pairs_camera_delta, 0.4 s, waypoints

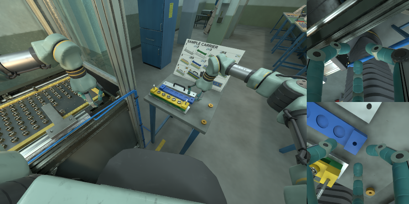R 280 -38 676, -11 61 78, 79 53 -30, 48, tips 0 -47 147, 21 12 146, -21 13 146. L -288 -5 505, 1 68 73, 60 -59 54, 32, tips 0 24 147, 20 -12 146, -21 -12 147. Base. Head 8 47. Camera 533, 0 -68 -73

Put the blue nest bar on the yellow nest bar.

R: position x=+0 y=+0 z=+0 rotation rx=+0.0 ry=-0.1 rz=+0.0 grip=-1 thumb thumb_x=+0 thumb_y=+0 thumb_z=+0 index index_x=+0 index_y=+0 index_z=+0 middle middle_x=+0 middle_y=+0 middle_z=+0 | L: position x=-153 y=-40 z=+79 rotation rx=+0.0 ry=-12.3 rz=-12.8 grip=-1 thumb thumb_x=+0 thumb_y=+0 thumb_z=-1 index index_x=+0 index_y=+0 index_z=+0 middle middle_x=+0 middle_y=+0 middle_z=+0 | head pan=-0.1 tilt=+0.0
